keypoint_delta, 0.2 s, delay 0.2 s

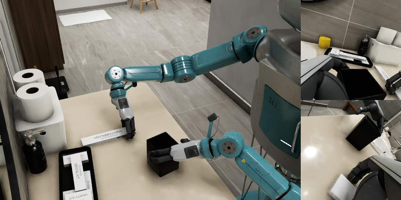R -102 797 966, -5 100 -3, 38 -1 -93, 58, tips 16 11 124, 21 84 126, 4 83 125. L 48 721 780, -45 55 71, 84 0 54, 96, tips 15 16 120, 21 -111 121, 4 -113 121. Camera 812, -1 56 83, 100 1 0

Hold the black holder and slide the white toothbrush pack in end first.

R498502500502500495497500508t500504500i500496500m500495500 L500500500t500502499i500499500m500499500
